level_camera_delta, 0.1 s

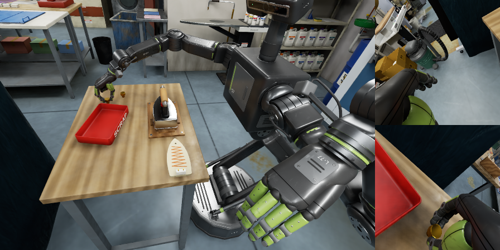R -376 530 789, 0 100 0, -96 0 -29, 19, tips 15 29 124, 24 63 125, 6 64 125, -10 43 56, -22 42 51. L 164 308 153, -1 100 0, 89 1 45, 96, tips 15 12 123, 21 -106 124, 4 -106 125, -13 -107 122, -28 -104 102. Base. Camera 1406, 4 65 76, 100 -6 0

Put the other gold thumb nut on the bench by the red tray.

R500502500500500500504t500497500i500503500m500503500r500500501l501500501 L500500500 B500500500
